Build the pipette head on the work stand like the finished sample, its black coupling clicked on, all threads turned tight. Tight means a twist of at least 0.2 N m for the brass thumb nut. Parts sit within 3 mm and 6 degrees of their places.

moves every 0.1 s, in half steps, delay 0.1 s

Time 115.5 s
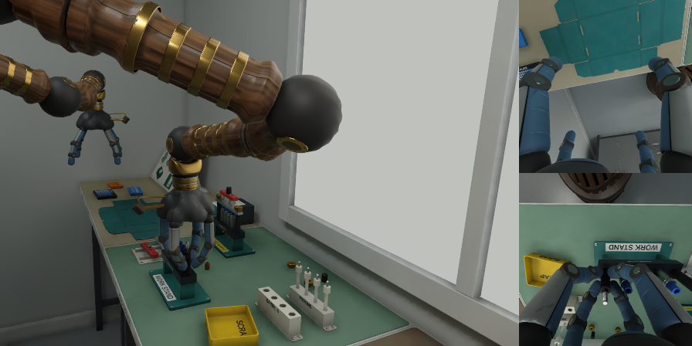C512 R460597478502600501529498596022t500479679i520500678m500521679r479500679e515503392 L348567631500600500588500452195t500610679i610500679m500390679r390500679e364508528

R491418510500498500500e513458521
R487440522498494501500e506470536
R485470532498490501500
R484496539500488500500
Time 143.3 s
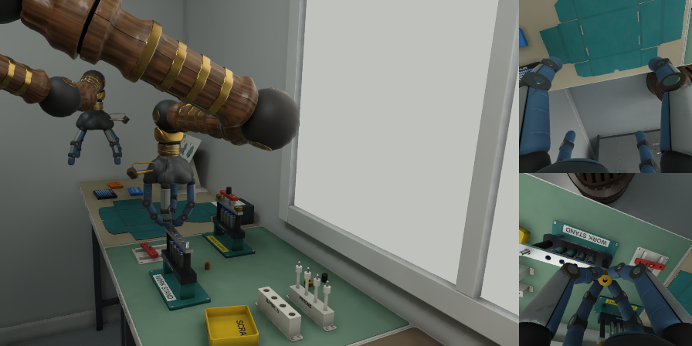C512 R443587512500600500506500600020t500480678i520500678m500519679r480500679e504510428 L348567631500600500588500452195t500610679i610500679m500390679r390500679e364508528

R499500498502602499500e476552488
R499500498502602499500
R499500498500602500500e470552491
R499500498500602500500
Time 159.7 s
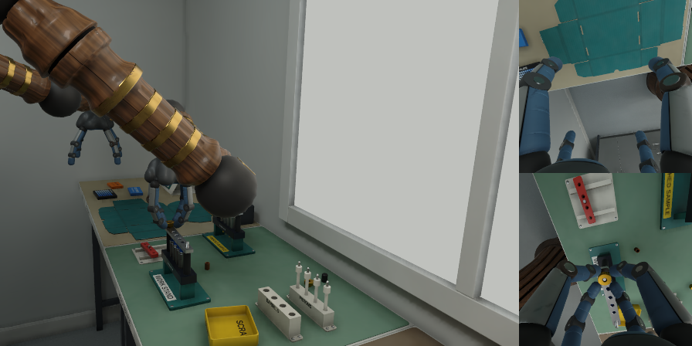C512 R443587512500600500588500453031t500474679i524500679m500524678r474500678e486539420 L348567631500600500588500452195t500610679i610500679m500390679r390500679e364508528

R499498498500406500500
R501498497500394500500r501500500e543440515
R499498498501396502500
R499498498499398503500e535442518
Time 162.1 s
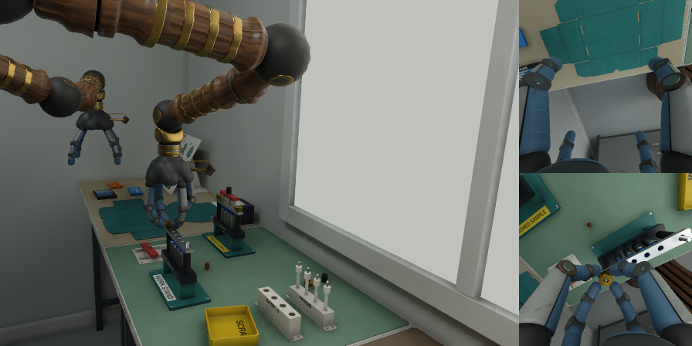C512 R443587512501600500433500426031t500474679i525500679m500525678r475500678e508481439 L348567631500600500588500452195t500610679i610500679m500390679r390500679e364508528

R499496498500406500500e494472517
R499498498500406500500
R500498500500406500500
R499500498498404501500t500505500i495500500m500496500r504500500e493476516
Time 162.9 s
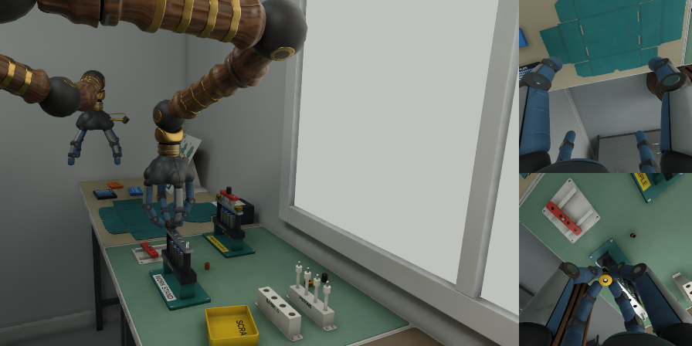C512 R443587512500600500558500419024t500479679i521500679m500522679r478499679e506470444 L348567631500600500588500452195t500610679i610500679m500390679r390500679e364508528

Rt500499500i498500500m500501500r500501500
Rt500504497i494500496m500493496r507501496
R498500496500516500500t500509494i488500492m500486493r515500492
R498500496502552499500t500510495i487500493m500486493r515500492e501512497
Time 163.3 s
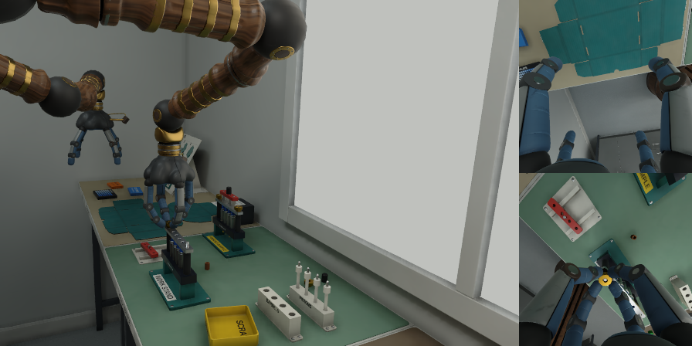C512 R443587512501600499558499419022t500480679i519500679m500521678r478500679e506469444 L348567631500600500588500452195t500610679i610500679m500390679r390500679e364508528

R498498496502582499500
R499498498500594500500t500510495i486501492m499486493r515500492
R499498498500596500500t500512494i483501491m499484492r517500491e501528493
R499498498502596499500
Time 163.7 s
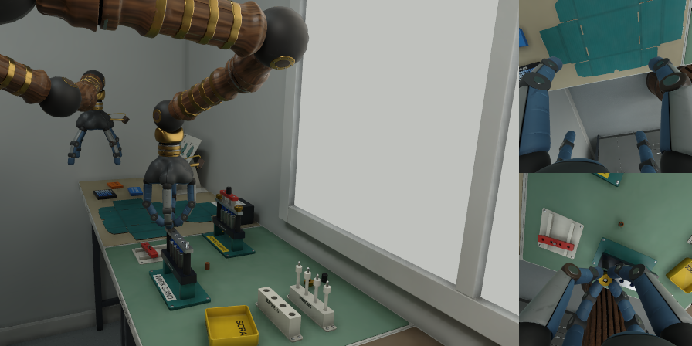C512 R443587512500600500501500400020t500481678i519500678m500520678r479500678e507474442 L348567631500600500588500452195t500610679i610500679m500390679r390500679e364508528

R499498498502594499500r518499491e501530491
R497498499500594500500m499483491r518499490
R497498499500594500500e500526494
R497498499500594500500
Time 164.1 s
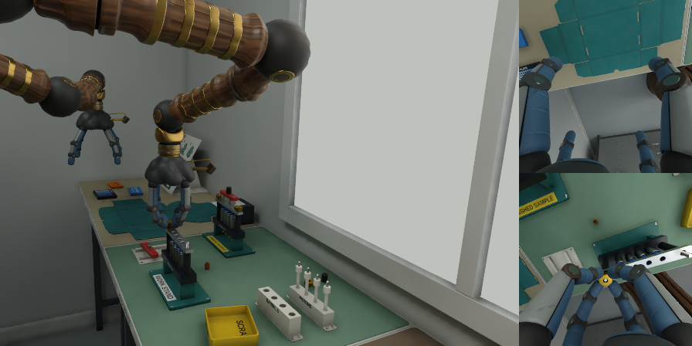C512 R443587512500600500428500431020t500481678i519500679m500521678r480500678e508481438 L348567631500600500588500452195t500610679i610500679m500390679r390500679e364508528

R497498499500596500500
R497498499502596499500e498534490
R497498499502596499500
R498498501500598500500
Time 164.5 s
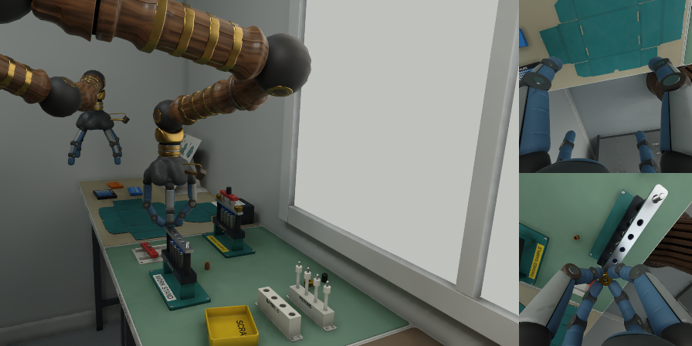C512 R443587512500600500400500497020t500481678i519500679m501521678r480500678e508488435 L348567631500600500588500452195t500610679i610500679m500390679r390500679e364508528

R498498501500598500500e493536494
R498498501500598500500i483500490m498483491r517498491
R498498501501600497500
R500498500501600497500e490540491
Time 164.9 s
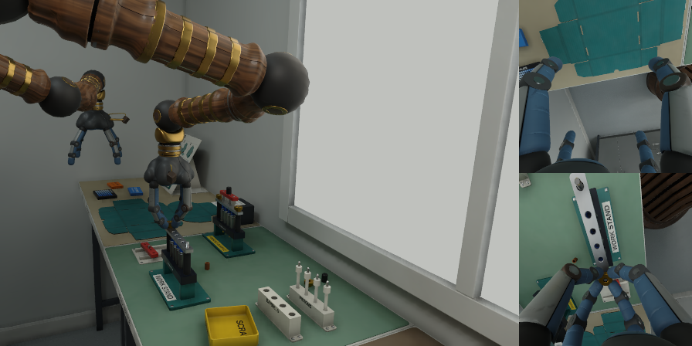C512 R443587512500600500419500559020t500481679i519500679m501520678r480500678e507494433 L348567631500600500588500452195t500610679i610500679m500390679r390500679e364508528

R500498500502598499500
R500500500500598500500e487544490
R500498500500600500500
R500498500502600499500e485546489
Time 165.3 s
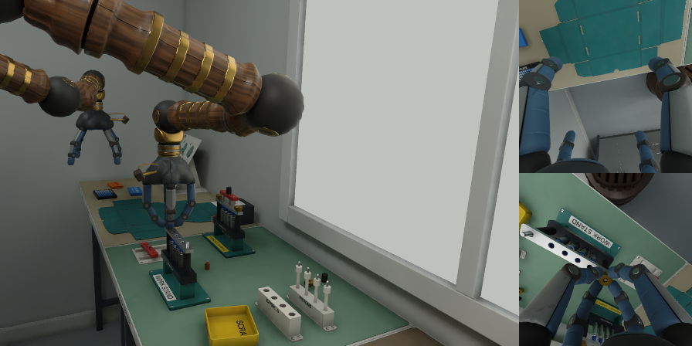C512 R442587512500600499482501598020t500481679i519499678m500520678r480499678e505504430 L348567631500600500588500452195t500610679i610500679m500390679r390500679e364508528

R502498499502600499500m498484492
R502498499502600499500e481546490
R502498499499598498500
R502498499499600498500
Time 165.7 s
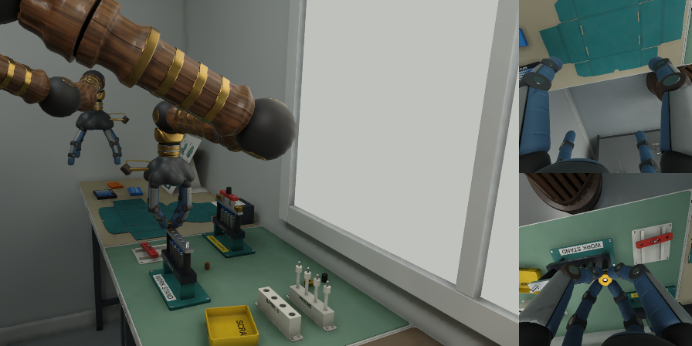C512 R442587512500600500562500578020t500481679i519499678m500520678r480499679e501517425 L347567631500600500588500452195t500610679i610500679m500390679r390500679e364508528

R502500499502602499500e471552488
R501500497502604499500
R501498497499604498500e465552493
R499498498499604498500t500507496i491500495m499492496r510500495
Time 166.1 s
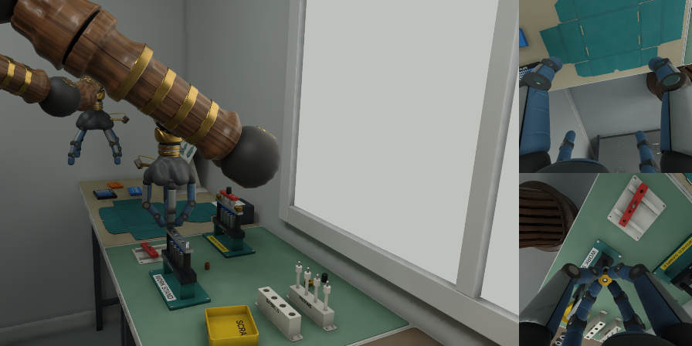C512 R443587512500600500598500520020t500480679i519499678m500519678r480498679e496526422 L348567631500600500588500452195t500610679i610500679m500390679r390500679e364508528

R499500498501606497500t500501500i499500500m500499500r501500500e458554493
R498500496502588499500t500499500i501500500m500501500r499500500
R498500496500544500500t500498500i502500500m500501500r499500500
R499500498499512498500t500498499i502500499m500502499r498500499
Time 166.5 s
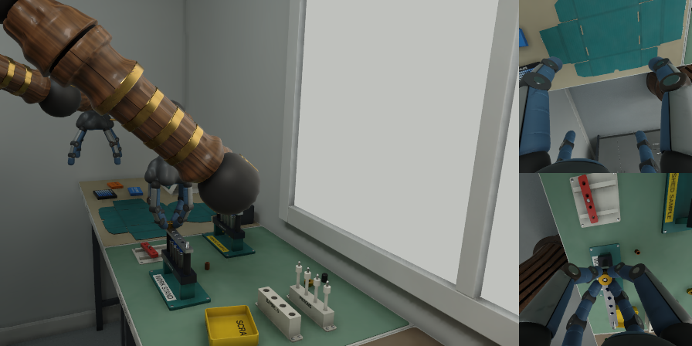C512 R443587512499600500588501453023t500479680i520499679m500521679r478499679e487538420 L348567631500600500588500452195t500610679i610500679m500390679r390500679e364508528

Rt500498499i502501499m500503499r497500499
Rt500496500i503501500m500504500r496500500
Rt500497500i503500500m500502500
R498498496500480500500m500501500r499500500e513484505
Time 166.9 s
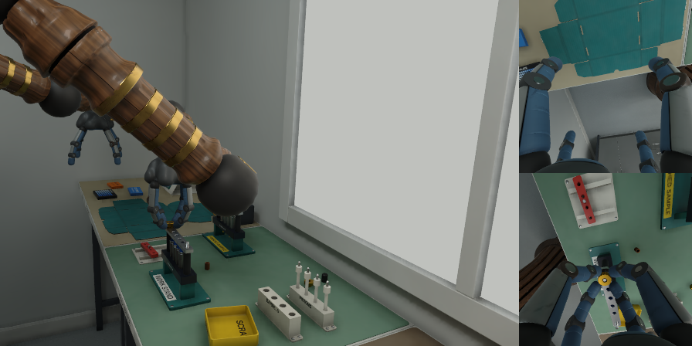C512 R443587512500600500587499452029t500475679i523499678m500524678r475499679e487539420 L348567631500600500588500452195t500610679i610500679m500390679r390500679e364508528

R498498496500442500500i502500500m500501500r500501500
R499498498500414500500e538450513
R500498500501404502500i501501501m500501501
R500498500501404502500e535446516
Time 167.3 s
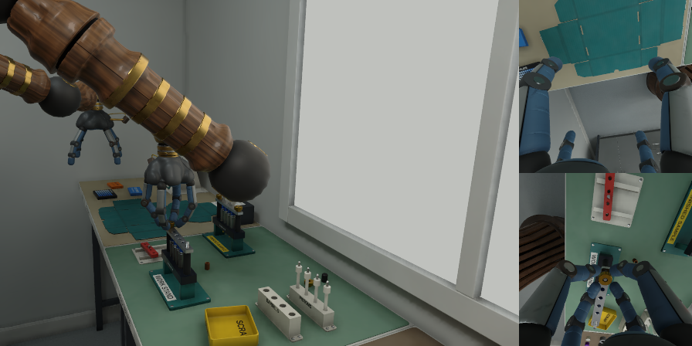C512 R443587512501600500600499507031t500474679i525499678m500525678r474500679e494530422 L348567631500600500588500452195t500610679i610500679m500390679r390500679e364508528

R499498498500404500500
R497498499500404500500e527446519
R497498497498404501500
R499498498498404501500e523450519
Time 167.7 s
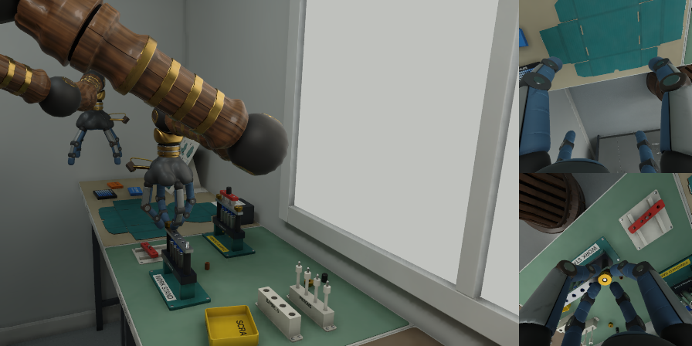C512 R443587512501600500569499572032t500474679i525500679m500525679r474500679e500518425 L348567631500600500588500452195t500610679i610500679m500390679r390500679e364507528

R499498498501404502500
R499496498501404502500e518452517
R499498498498404501500
R497498499498404501500
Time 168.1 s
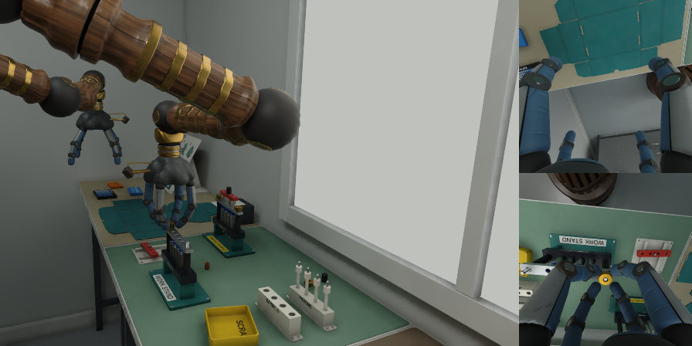C512 R443587512501600500503500600032t500474679i525500679m500525679r474500679e504507428 L348567631500600500588500452195t500610679i610500679m500390679r390500679e364508528

R497498497500404500500e510456520
R499498498500404500500t500505500i494500500m500495500r505500500
R499498498500404500500
R499498498500422500500t500505500i494500500m500494500r505500500e504466516
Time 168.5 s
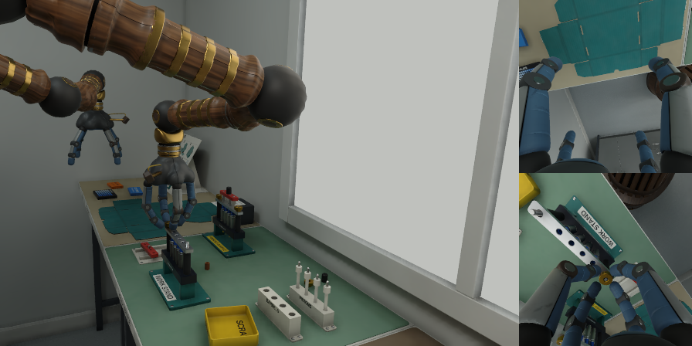C512 R443587512501600500442500581028t500476679i523500679m500524679r476500679e506500431 L348567631500600500588500452195t500610679i610500679m500390679r390500679e364508528

R499498498500460500500t500505500i499500499m500494499r505500500
Rt500500499m500499500r505500500
Rt500502499i496499498m500497499r501500499
Rt500506497i489499496m500491496r507500496
Rt500510495i483499493m500485492r512500493
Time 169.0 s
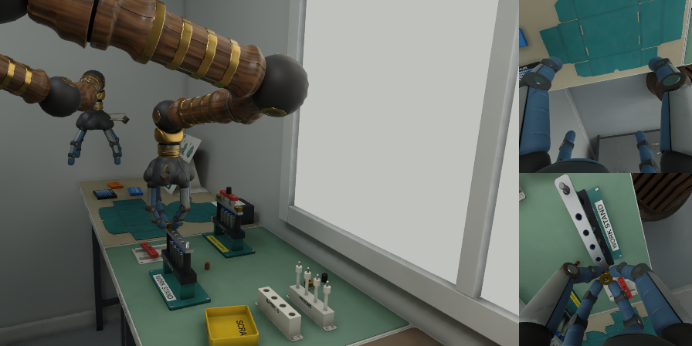C512 R443587512500600500422500563023t500478679i522501680m500521680r480500679e507495433 L348567631500600500588500452195t500610679i610500679m500390679r390500679e364508528

R499498498500506500500t500510495
R499498498500538500500
R499498498500574500500i485499492r512500493
R499498498500592500500t500510495i484500491m500484491r514499492e490538491
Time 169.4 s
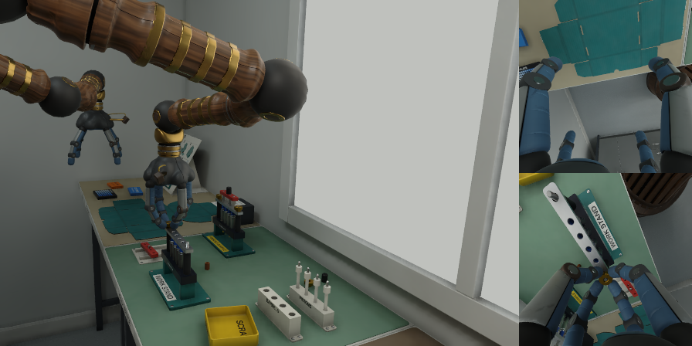C512 R443587512500600500437500577020t500480679i520500680m500520679r481500679e507497432 L348567631500600500588500452195t500610679i610500679m500390679r390500679e364508528

R499498498500596500500t500512494i482501490m500482490r515499491
R499498498502596499500t500513493i480501489m499481489r516499491
R499498498502598499500e485542491
R499498498499598498500m499482490
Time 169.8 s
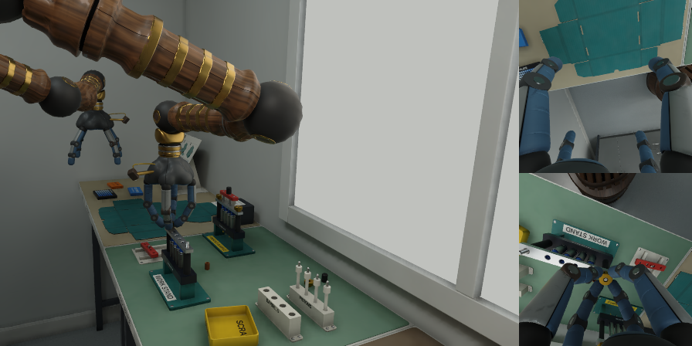C512 R443588512500600500505500600020t500480679i520500680m501519679r481500678e505507428 L348567631500600500588500452195t500610679i610500679m500390679r390500679e364508528

R497498499499596498500
R497498499502596499500e478548489
R499498498502596499500
R499498498500596500500
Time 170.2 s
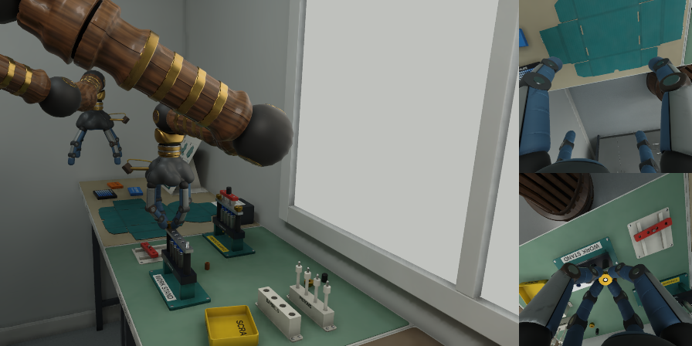C512 R443588512500600500577500564020t500480679i520500680m500519679r481500678e500520424 L348567631500600500588500452195t500610679i610500679m500390679r390500679e364508528

R498498501500596500500e471548492
R498498501501596497500i481502489r516499491
R499498498501596497500t500510495i485502492m500485492r513499493e465546495
R500498500502596499500t500504498i494501497m500494497r506500497
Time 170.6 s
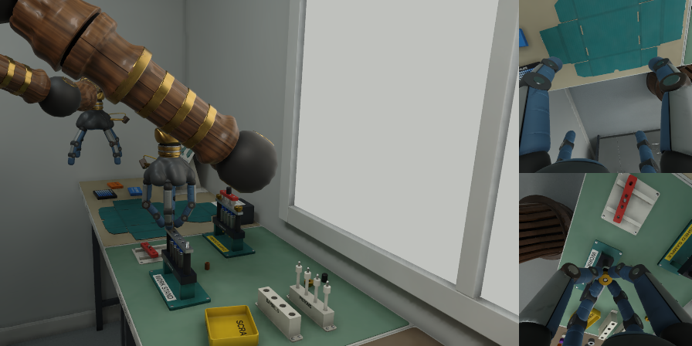C512 R443588512500600500600500504020t500480679i520500679m500519679r480500678e495528422 L348567631500600500588500452195t500610679i610500679m500390679r390500679e364508528

R500498500500592500500t500499500i501500500m501500500r500501500e462546496
R499498498499560498500t500499500i502500500m501501500r499500500
Rt500498500i502500500m501502500
R497498499501502497500t500498499i502500500m500502499r499500499
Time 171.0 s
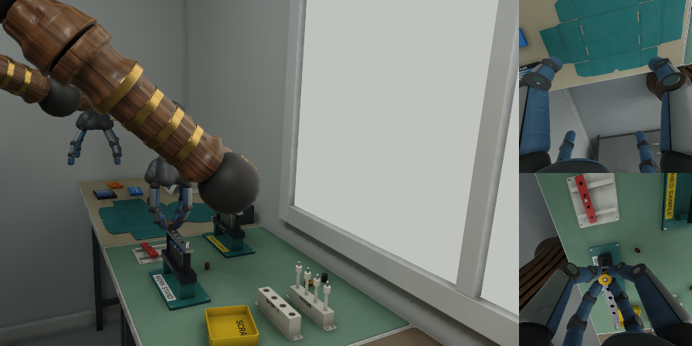C512 R443587512500600500588500452024t500477679i522500679m500521679r478500679e487538420 L348567631500600500588500452195t500610679i610500679m500390679r390500679e364507528

R497498499t500496499i504500500m500504499r497500499
R497498499500500500500t500497500r497500499
R499498498500494500500t500499500
R499498498500458500500i502500500m500502501r499500500
